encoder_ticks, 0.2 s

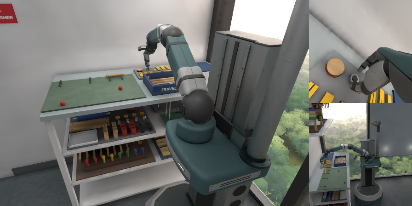R joints 94 53 53 38 0, 24 -754 43, 0 1 -100, -6 -100 -1, 18, tips 15 24 124, 15 70 125, 7 43 73. Torso joints 472. Base. Camera 371 484 460, -27 -83 -49, -95 31 1
3116,2646,2651,2484,2045,18,15,24,124,15,70,125,7,43,73,472,0,0,2048

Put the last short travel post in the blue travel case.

3116,2639,2630,2511,2045,18,15,23,124,15,69,125,6,43,74,472,0,0,2048
